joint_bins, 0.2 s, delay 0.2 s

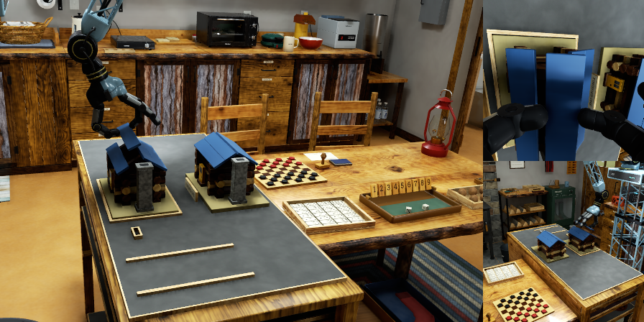R joints 2 68 7 140 9 -53 -7, 475 32 1072, 41 -1 -91, 91 0 41, 32, tips 0 -29 159, 30 95 176, 0 26 160, -30 95 176. Torso joints 961. Camera 226 -1469 1564, 37 86 -36, 93 -37 7

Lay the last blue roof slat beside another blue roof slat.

128 129 128 127 128 128 128 28 128 128 128 128 128 128 128 128 128 128 128 128 128
